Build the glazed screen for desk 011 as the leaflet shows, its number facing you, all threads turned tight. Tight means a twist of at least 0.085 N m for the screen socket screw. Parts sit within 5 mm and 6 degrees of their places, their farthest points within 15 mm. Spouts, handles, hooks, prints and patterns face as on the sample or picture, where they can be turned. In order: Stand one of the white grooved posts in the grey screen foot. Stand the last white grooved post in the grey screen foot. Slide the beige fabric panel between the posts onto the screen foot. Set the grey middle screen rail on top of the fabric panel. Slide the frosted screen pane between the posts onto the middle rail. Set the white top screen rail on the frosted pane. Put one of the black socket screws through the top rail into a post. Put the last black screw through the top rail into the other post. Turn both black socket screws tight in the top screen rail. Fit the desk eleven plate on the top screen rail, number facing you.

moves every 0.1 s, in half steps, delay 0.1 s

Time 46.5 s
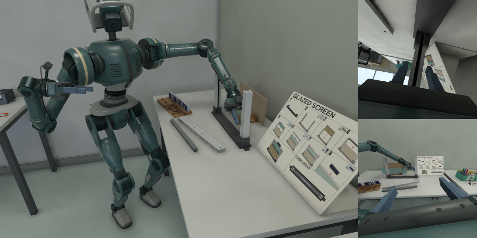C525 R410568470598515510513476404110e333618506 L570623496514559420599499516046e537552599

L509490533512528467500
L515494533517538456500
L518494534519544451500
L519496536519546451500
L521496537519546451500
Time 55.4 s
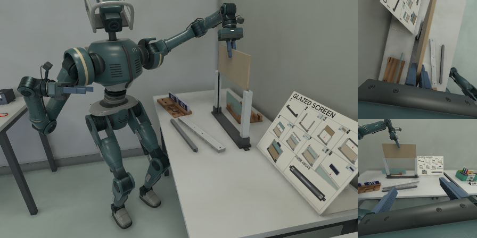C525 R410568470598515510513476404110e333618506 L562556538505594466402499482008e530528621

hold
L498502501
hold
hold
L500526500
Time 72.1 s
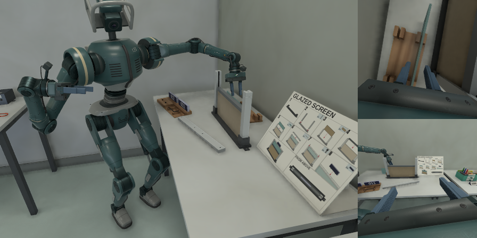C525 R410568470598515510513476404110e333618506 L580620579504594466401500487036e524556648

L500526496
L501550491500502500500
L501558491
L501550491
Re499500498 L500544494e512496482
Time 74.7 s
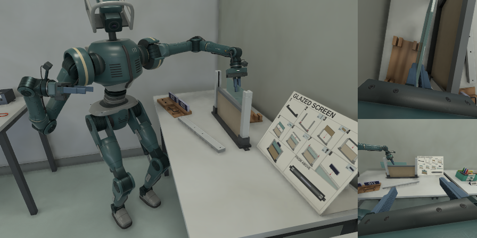C525 R410568470598515510513476404110e333618506 L579610570503594466401499488007e526553644

L486410445499498498500
L483410447e511464469
L479410448500500500500
L477410449
L475412450
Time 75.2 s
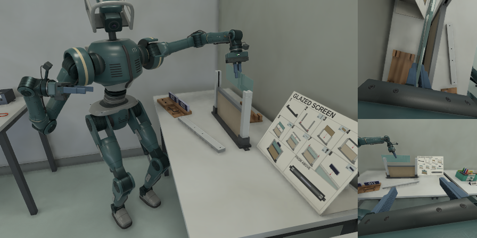C525 R410568470598515510513476404110e333618506 L575585556504594467401500487007e530545636

L471416449
L466420449499498498500
L459430447500496500500
L456442451498494501500
L464470460498494501500e498476479
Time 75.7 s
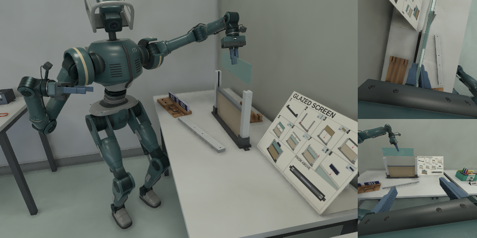C525 R410568470598515510513476404110e333618506 L566564542505594467401500485007e531535625

L476498473e498486490
L488506487
L497502497
hold
hold
L502510499
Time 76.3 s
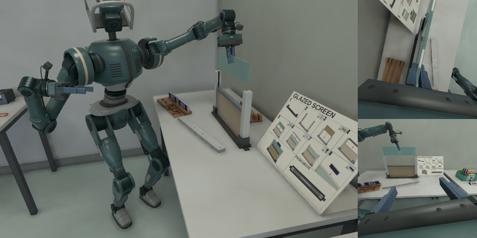C525 R410568470598515510513476404110e333618506 L562563537506594466401500483007e531532622

L501520497
L502522499
L502518499
L502516499
L500514500
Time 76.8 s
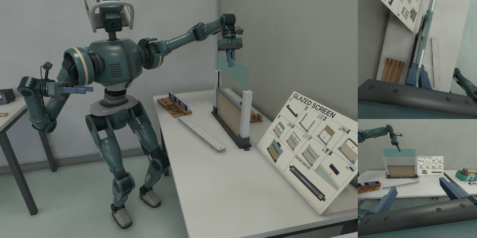C525 R410568470598515510513476404110e333618506 L562568536506594466401500483007e532534623

L498508501
hold
L500498500
hold
hold
L500504500
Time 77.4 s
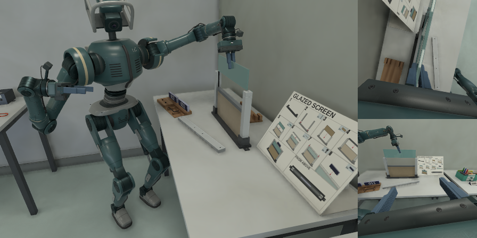C525 R410568470598515510513476404110e333618506 L562570536506594466401500483007e532535623

L500508500498500501500
L501512502
L501510502
L500506500
hold
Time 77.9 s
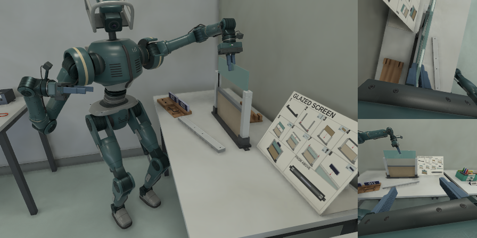C525 R410568470598515510513476404110e333618506 L562572536506594466401500483007e532536624

hold
hold
L500522500
L500546500
L501562502
L500560500
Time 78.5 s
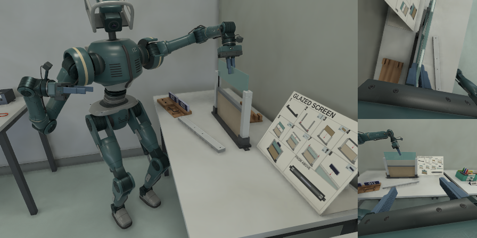C525 R410568470598515510513476404110e333618506 L562578536506594466401500483007e532538624

L498556501
L500548500
L500538500
L500528500e500500500
L498514501
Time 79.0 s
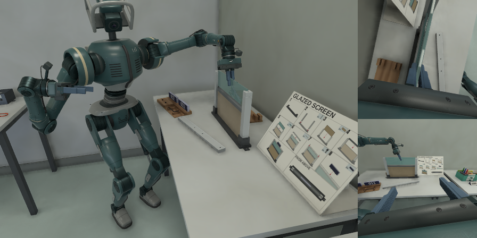C525 R410568470598515510513476404110e333618506 L562592536506594466401500483007e533543626

hold
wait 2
L500502500
L498502501500500500516
L498500501
hold
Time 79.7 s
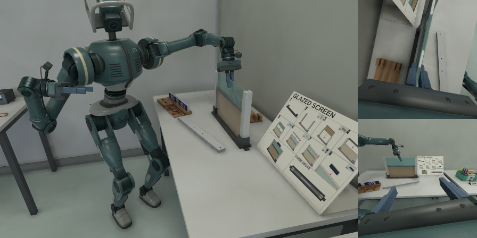C525 R410568470598515510513476404110e333618506 L562593536506594466401500483007e533542626

hold
hold
hold
hold
hold
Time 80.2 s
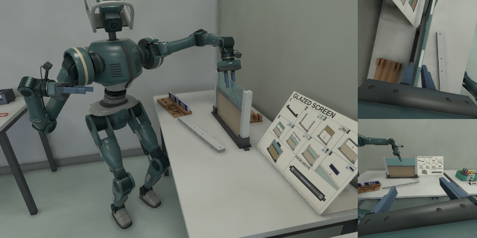C525 R410568470598515510513476404110e333618506 L562594536506594466401500483023e533542626

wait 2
L500496500
L500478500
L499458498
L499450498
L496450500500500500540
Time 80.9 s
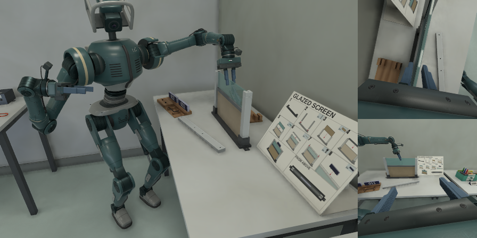C525 R410568470598515510513476404110e333618506 L562590536506594466401500483023e533541626

L470454495499496498540
L440464490500494494540
L421492487501494491534
L419524486501494491500
L428556488500494496500e500502500
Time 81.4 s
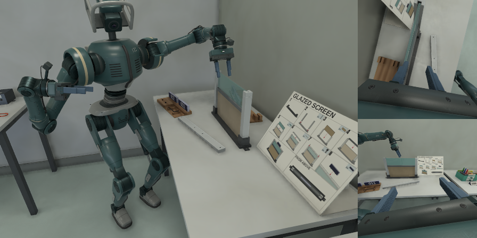C525 R410568470598515510513476404110e333618506 L551579534511594466402504480050e532538626

L440576490499494498500e503508497
L451588490e507514491
L458594491499496503500
L459594491499492503500
L454590488500490504500
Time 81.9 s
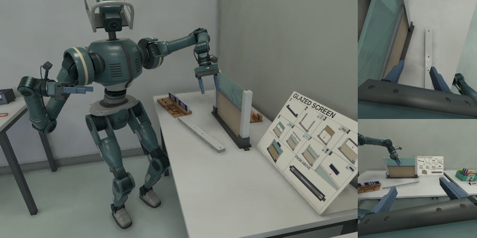C525 R410568470598515510513476404110e333618506 L535600532515593467403507475066e533540624

L446586485499484507500
L445582481499478509500e512514443
L452580483500480506500e511516442
L462576487500484506500e508526449
L477566492500490504500e506530467
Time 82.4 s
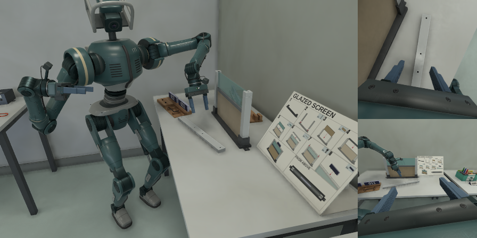C525 R410568470598515510513476404110e333618506 L522623527515594469408502460066e536546611

L492550497e504520477
L497526499500498500500e503510490
hold
hold
hold
